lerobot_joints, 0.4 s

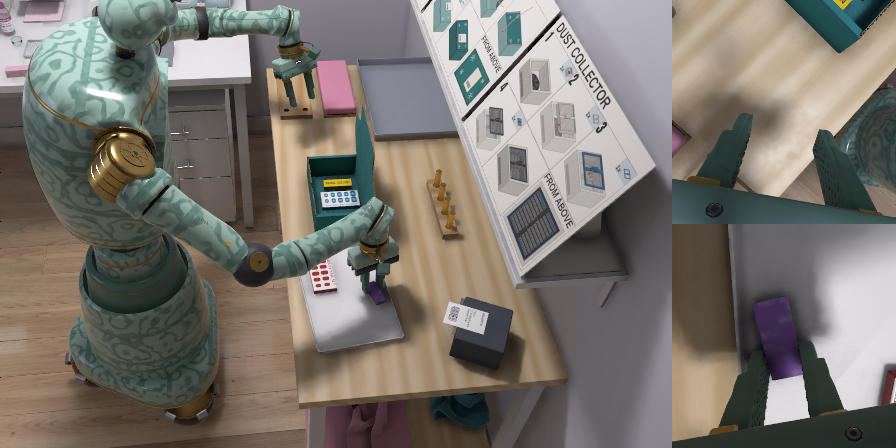R joints 63 28 -53 67 83 -114 136, 600 -287 20, 4 -13 -99, -95 -32 1, 26. L joints 47 54 -31 114 110 -109 17, 488 261 153, 19 -33 -93, -86 -50 0, 50. Torso joints 267. Base. Camera 323 -1259 1348, 12 66 -74, 99 -13 4
{"right_j1.pos": 63.4, "right_j2.pos": 28.3, "right_j3.pos": -52.7, "right_j4.pos": 66.7, "right_j5.pos": 83.4, "right_j6.pos": -113.6, "right_j7.pos": 135.8, "right_grip.pos": 23, "left_j1.pos": 47.4, "left_j2.pos": 54.2, "left_j3.pos": -31.1, "left_j4.pos": 114.0, "left_j5.pos": 110.0, "left_j6.pos": -108.8, "left_j7.pos": 16.8, "left_grip.pos": 45, "t1.pos": 266.9, "forward.pos": 0.0, "left.pos": 0.0, "turn_left.pos": 0.0}

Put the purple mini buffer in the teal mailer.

{"right_j1.pos": 63.5, "right_j2.pos": 28.3, "right_j3.pos": -52.7, "right_j4.pos": 66.8, "right_j5.pos": 83.5, "right_j6.pos": -113.7, "right_j7.pos": 136.0, "right_grip.pos": 19, "left_j1.pos": 47.4, "left_j2.pos": 54.2, "left_j3.pos": -31.1, "left_j4.pos": 114.0, "left_j5.pos": 110.0, "left_j6.pos": -108.8, "left_j7.pos": 16.8, "left_grip.pos": 45, "t1.pos": 266.9, "forward.pos": -0.1, "left.pos": 0.0, "turn_left.pos": 0.0}
